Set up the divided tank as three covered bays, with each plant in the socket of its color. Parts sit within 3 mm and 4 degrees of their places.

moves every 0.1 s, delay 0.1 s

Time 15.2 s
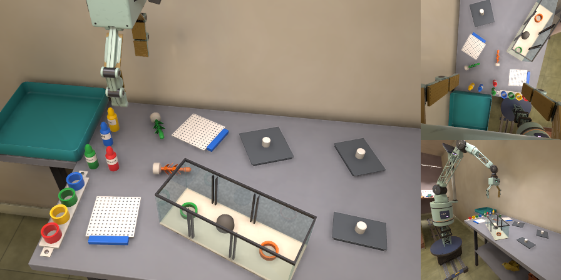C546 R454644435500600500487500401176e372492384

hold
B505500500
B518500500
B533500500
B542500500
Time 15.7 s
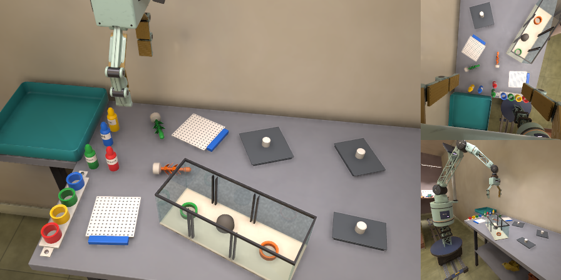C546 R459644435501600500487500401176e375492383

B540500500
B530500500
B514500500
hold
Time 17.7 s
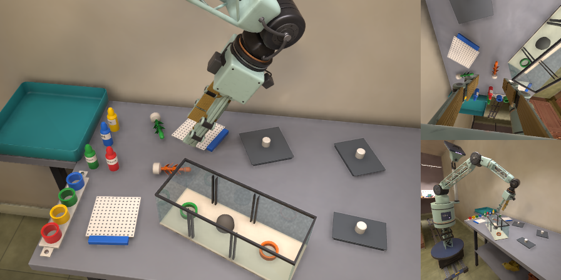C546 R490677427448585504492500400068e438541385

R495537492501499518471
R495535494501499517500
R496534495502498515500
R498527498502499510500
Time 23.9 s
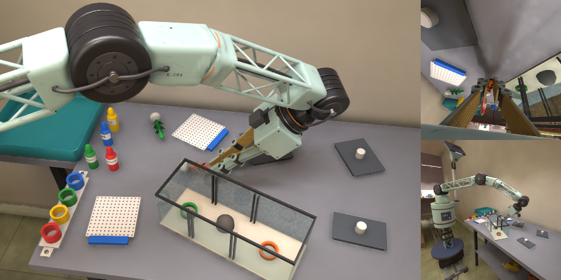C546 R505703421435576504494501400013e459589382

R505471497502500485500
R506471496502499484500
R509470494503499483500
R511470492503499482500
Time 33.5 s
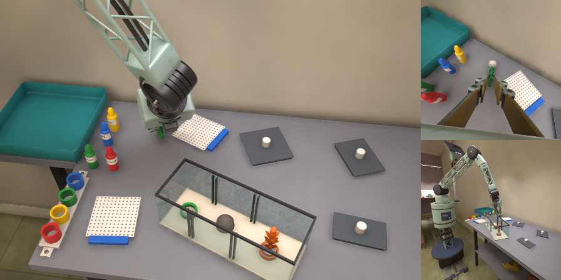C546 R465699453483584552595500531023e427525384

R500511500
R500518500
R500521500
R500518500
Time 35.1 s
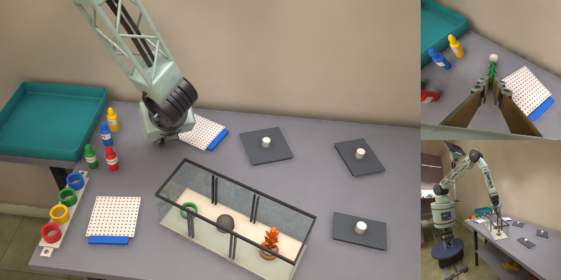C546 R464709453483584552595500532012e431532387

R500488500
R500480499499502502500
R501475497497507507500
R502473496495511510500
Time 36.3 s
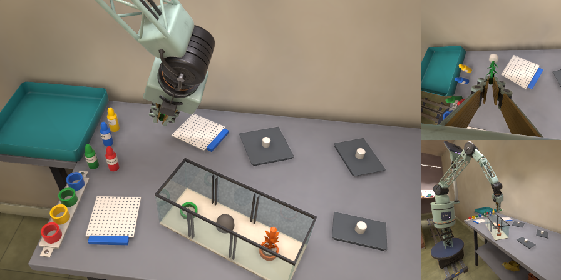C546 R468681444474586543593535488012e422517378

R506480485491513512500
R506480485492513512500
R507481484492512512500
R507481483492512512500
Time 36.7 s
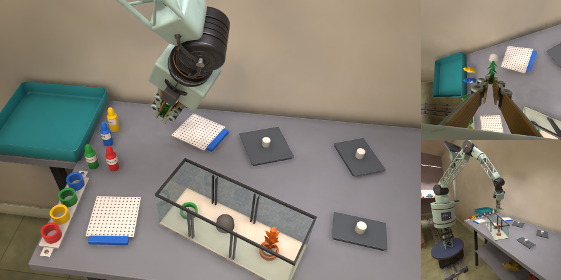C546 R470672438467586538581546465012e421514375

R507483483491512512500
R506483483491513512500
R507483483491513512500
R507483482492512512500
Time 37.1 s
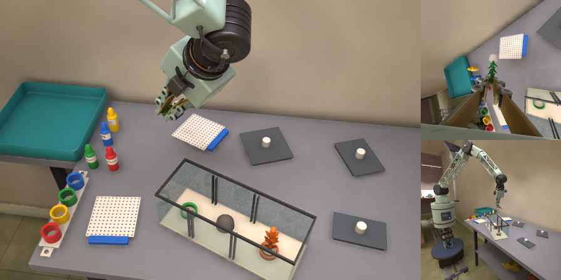C546 R473664430460585534564553444012e423515371

R507484482492512512500
R507485482492512512500
R508485481491512512500
R508486481491512513500
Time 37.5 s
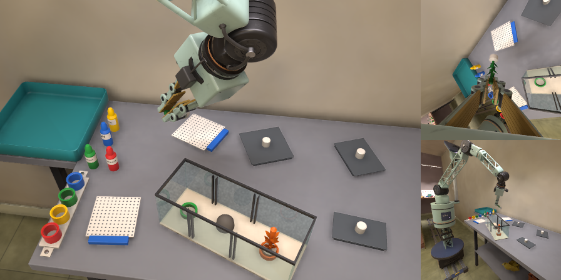C546 R476657422452582532542553427012e427517366

R507487481492513513500
R508488480492513512500
R508488480492513512500
R508489480492513512500
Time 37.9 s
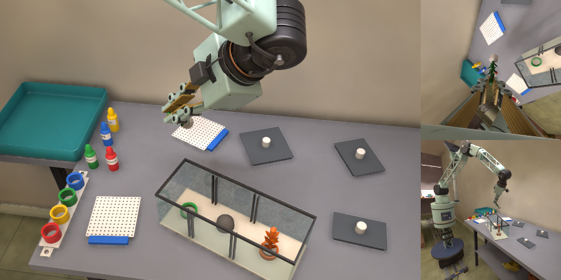C546 R480651413444577532517548414012e431521361

R508490479492512512500
R509491478492513512500
R509493478492513512500
R509496478492513512500
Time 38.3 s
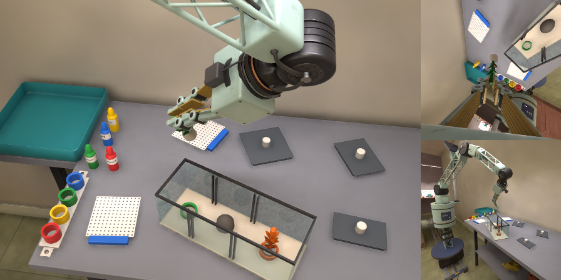C546 R483646404438571534491537408012e436525355

R509500478492513512500
R508505479492513512500
R507510481492512513500
R506515486492511513500
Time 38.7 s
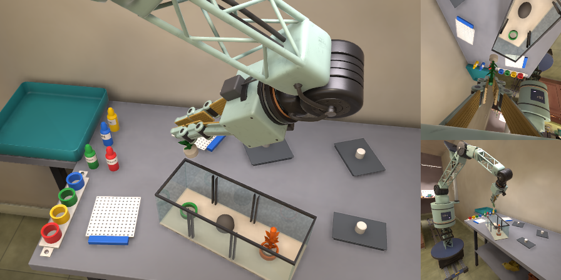C546 R487645394434564539467522408012e442531348

R504519491491509512500
R501519496493507510500
R501516499495504507500
R500511499498502503500
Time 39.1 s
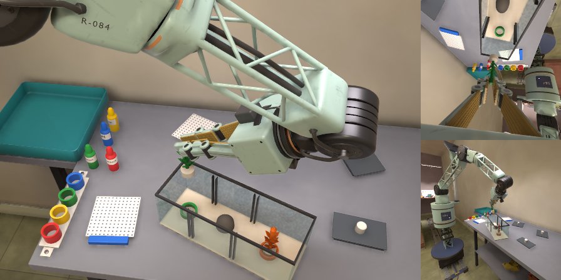C546 R489652390428556541452503412012e449542344

hold
hold
hold
hold
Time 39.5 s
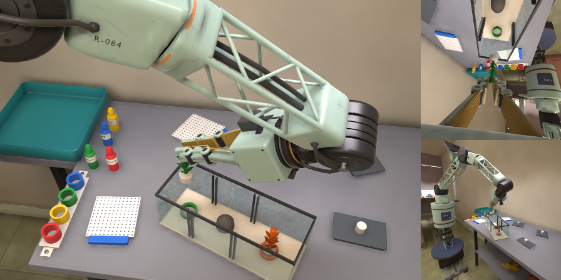C546 R489655390428555542450501413012e451545344

R501510500
R501522499500500501500
R500537500
R500546500
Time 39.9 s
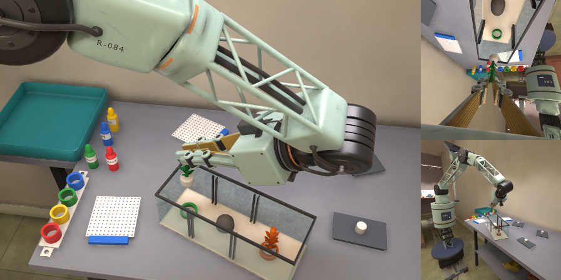C546 R489660390428555541451500413012e452548344

R500548500
R500543500
R500532500
R500522500
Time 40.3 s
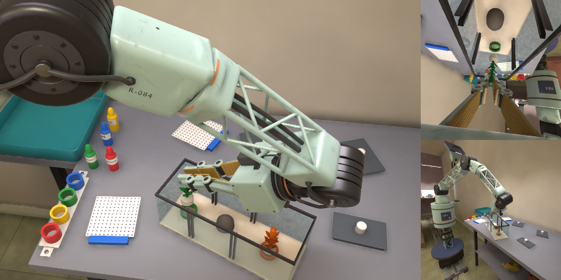C546 R489679390426553542451500413012e459561345

R500515499
R500513500
R501512500
R500512500
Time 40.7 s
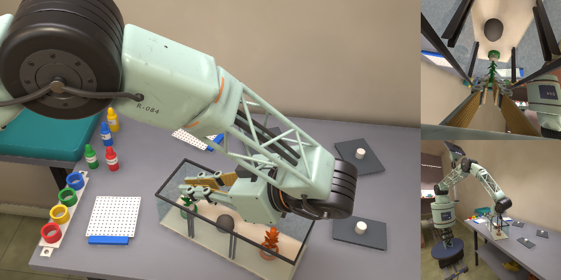C546 R489687390427554542450500413012e460566345

R500508500
R500506500
R500504500
R500502500
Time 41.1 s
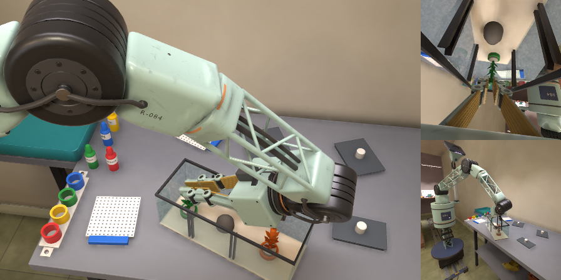C546 R489689389427554542451500413012e461568345

R500501500
hold
R500501500
hold
R500501500499500499510
hold
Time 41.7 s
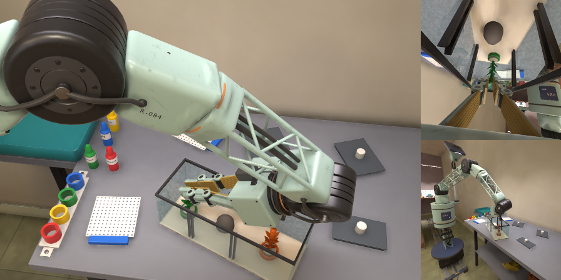C546 R489689390427554542450500413012e461567345

hold
hold
R500498500
R500493500
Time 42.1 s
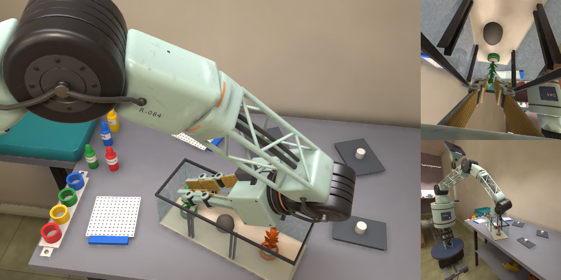C546 R489689389427555541450500413022e461567345

R500486500
R500474500
R501464502500500499500
R504460512498501495500
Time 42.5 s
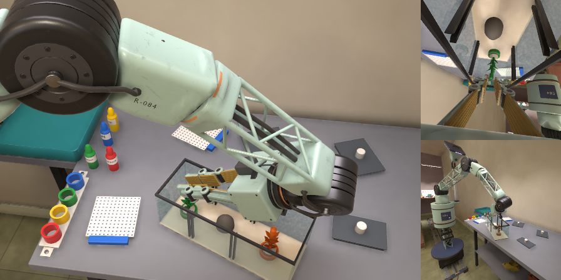C546 R489683390427555541450500413022e459562345

R507464524495501492500
R509475537494500490500
R513488545494500489500
R514498548494500489500
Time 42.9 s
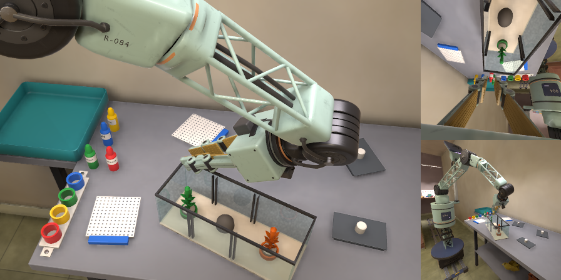C546 R492668399434565539449500414022e451547351

R514503547495501490500
R513507545495501490500
R512509539496502490500
R508508530497502492500
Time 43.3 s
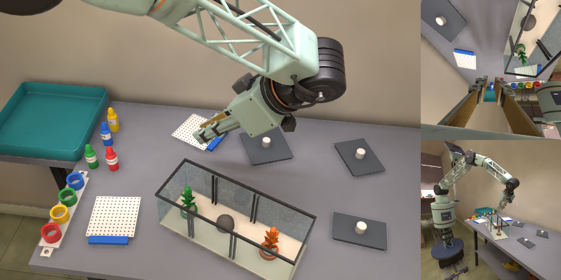C546 R498669419444577532450500414022e446544366

R505505518499501495500
R503503508500501497500
hold
hold
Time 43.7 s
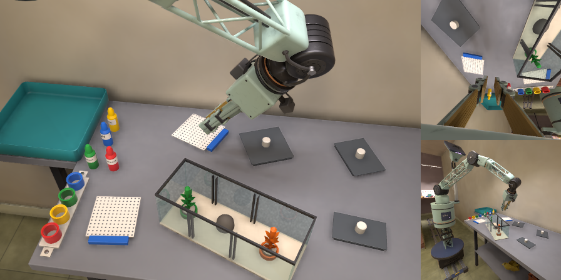C546 R500671428450582529449500414022e444544372

hold
hold
hold
R502503507499500498540
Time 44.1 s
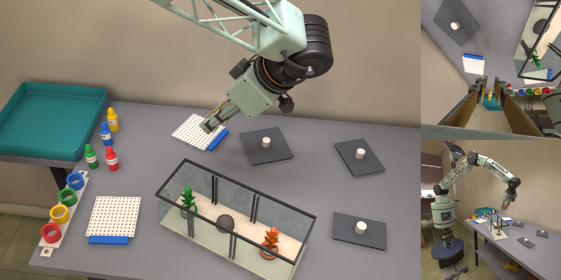C546 R500671428451582530448501414022e444543372

R505507515498501496540
R508514527496501494540
R511521535495501491540
R512529541494501489540
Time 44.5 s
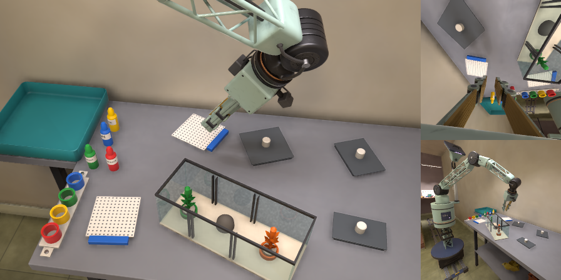C546 R502674434455585528448501415033e443544376

R511535538494502488540
R509543530494502489540
R506548521494502490535
R504549511496502492500
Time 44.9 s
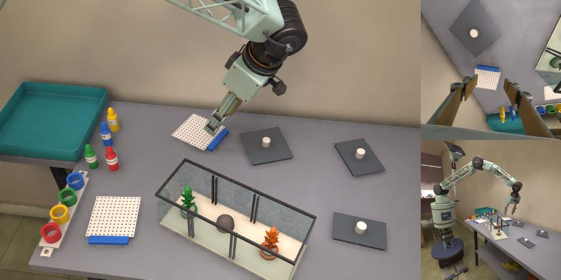C546 R507689449467592520447500415090e442551390

R501544504
R501531499
R501520499
R500508500
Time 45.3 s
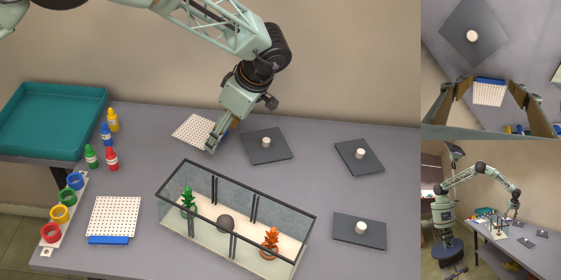C546 R508707452473595517446499416110e443560395

R500503500
hold
hold
R500500500499500500474
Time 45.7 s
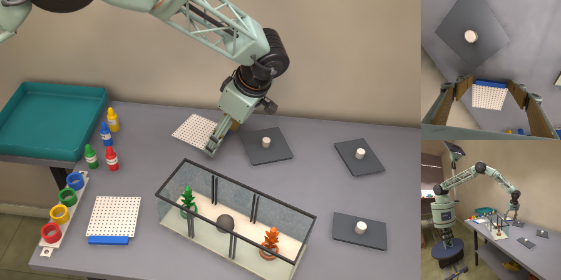C546 R508710452474595517445500416110e444561395

R500500500
R500500501500500500500
hold
R500500500
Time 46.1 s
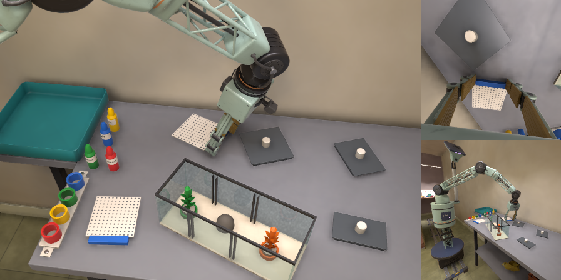C546 R508710452474595517445500416093e444561396

hold
R500499500
R500493500
R500484500500500499500
R500474498502500494500
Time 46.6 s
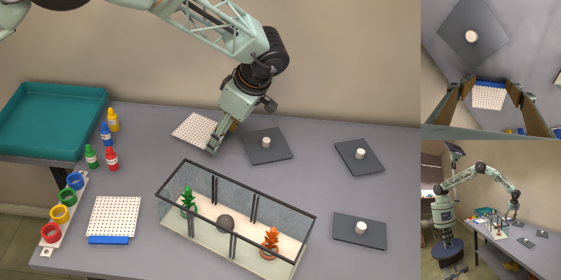C546 R508708452474595517445500416093e443560395

R501467497504499488500
R502462494504499484500
R503462492504499482500
R503463489504499482500
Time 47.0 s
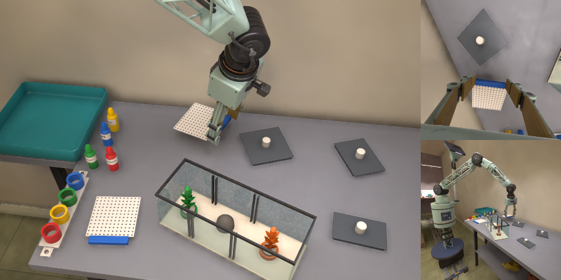C546 R509694451493597523447516416093e435540391

R503463487504499482500
R503464485503500482500
R503465483502500483500
R503464481501501482500
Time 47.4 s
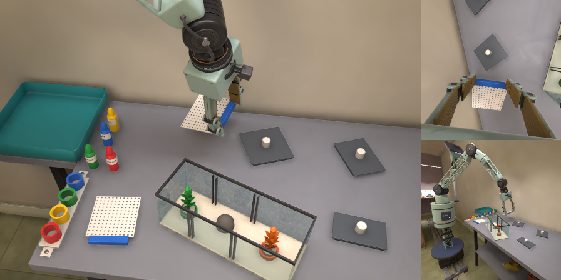C546 R510678445520594529455535418093e420518384

R502465480499501482500
R500468479497502484500
R499472480497503485500
R498477482497503487500
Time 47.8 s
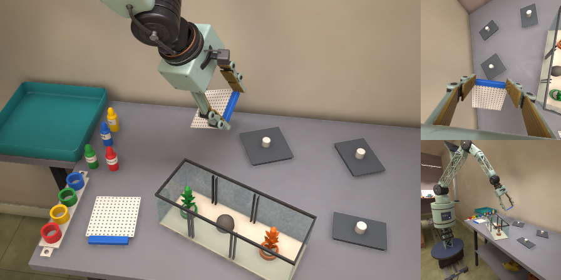C546 R511663436544585527464545418093e407502379

R497484483496502490500
R497490482495502493500
R498489485494503493500
R497486484494504492500
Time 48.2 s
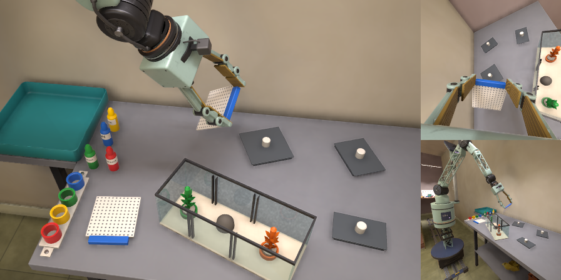C546 R510655429557579521468545417093e398495377

R494481479492505489500
R491476472489506487500
R489476470486508488500
R488479470485509489500
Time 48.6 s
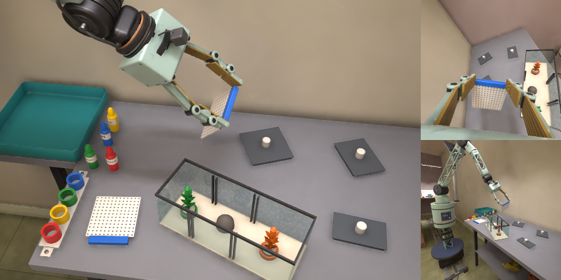C546 R507646419571570508470540413093e391490377

R487482469485510490500
R486483468485510490500
R484485468484511491500
R483491469483511491500
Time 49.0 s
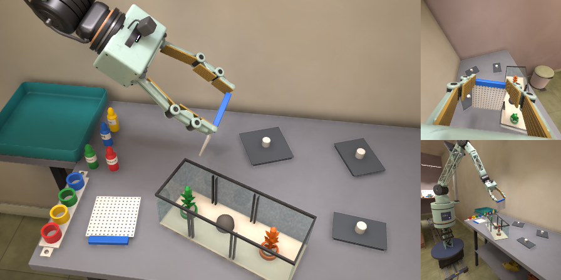C546 R500638404579559485464526410093e383487381

R482498470483510491500
R484505472483509491500
R488515479484508493500
R493521488486507495500
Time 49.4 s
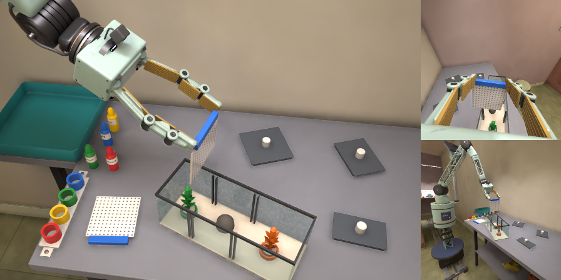C546 R492637390582544463455509411093e384492390

R497522496490505496500
R500516501494502497500
R502509502
R501503502500500500500
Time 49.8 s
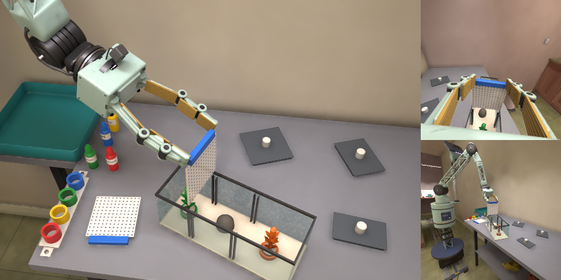C546 R491645388582534453450500413093e393504402

hold
hold
hold
R500504500
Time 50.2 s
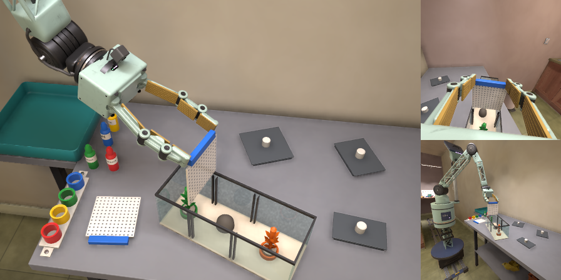C546 R491645388582534453450500413093e393505403

R500508500
R501511501
R500512500
R500513500
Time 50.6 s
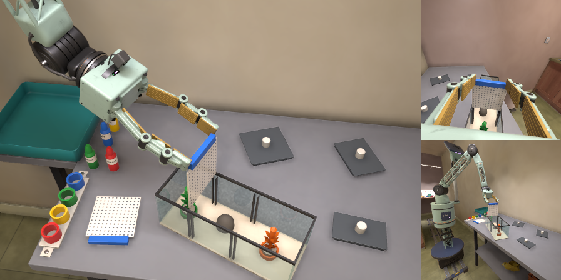C546 R491649388582534453450500413093e395507404

R500515500
R500522501
R500530501
R500535500
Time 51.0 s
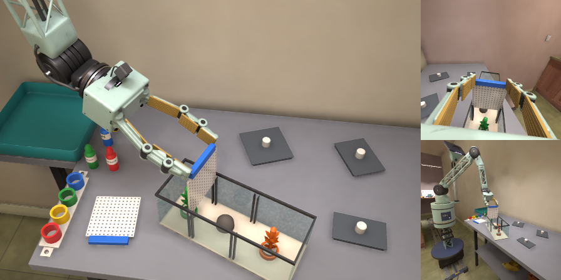C546 R491657388582534453450500413093e399512408

R500537499
R500535500
R500532500
R500525500501500501500
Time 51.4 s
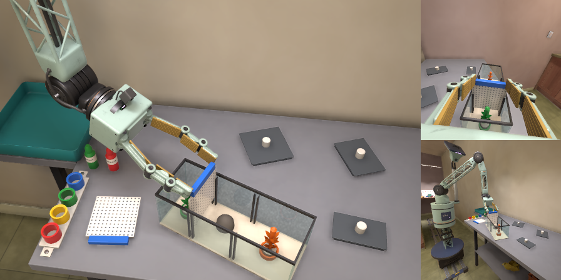C546 R491673389582534453450500413093e407526415

R500517500
R499507500
hold
R500501500
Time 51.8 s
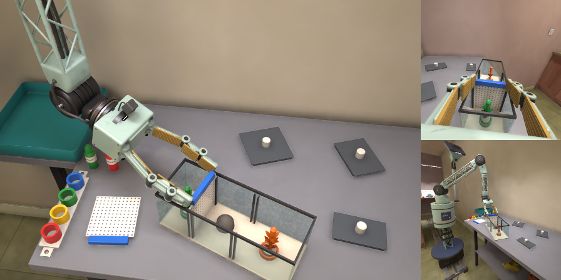C546 R491679388582534453450500413093e411533418

hold
R500501500500500500517
hold
hold
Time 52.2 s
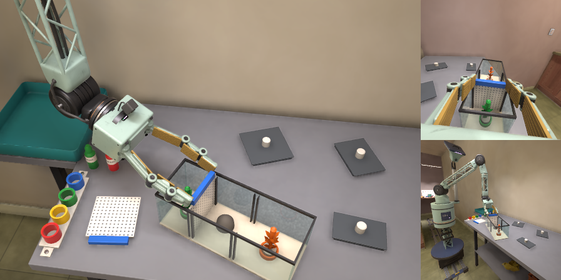C546 R491679389582534453450500413098e411533418

hold
hold
hold
R500498500
R500492500
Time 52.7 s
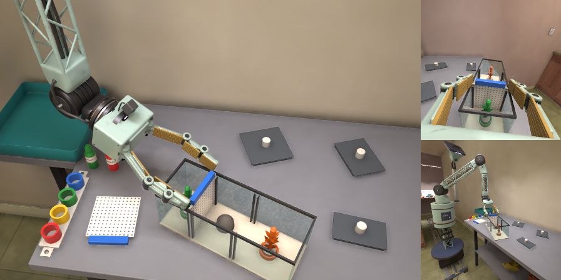C546 R491679388582534453450500413110e411533418

R500485500501500501500
R500476500505502501500
R499471499510504502500
R497470498514506503500
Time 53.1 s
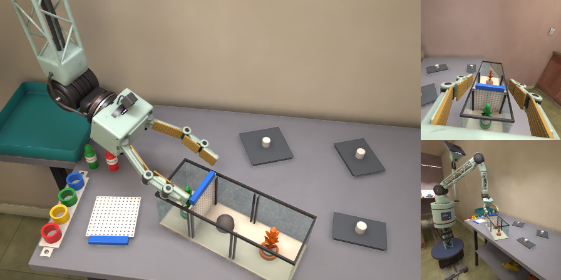C546 R491673388581536454450502414110e408526415

R495472497516507504500
R490478494517507505500
R484483490517507506500
R478493488517507508500
